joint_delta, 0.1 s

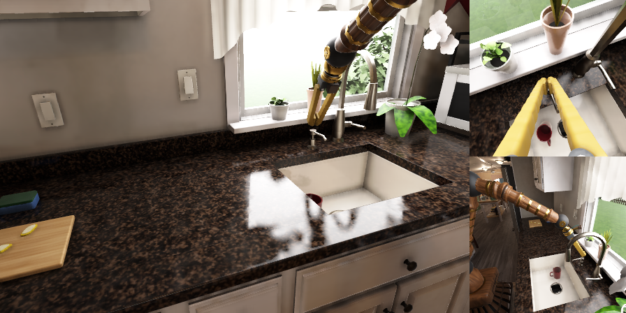R joints 11 24 97 -2 27 4, 995 -199 341, 52 -12 -85, -23 -97 0, 0. Camera 20 468 696, 87 -29 -41, -33 -94 -3

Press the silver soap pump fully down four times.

R499503499487492519501
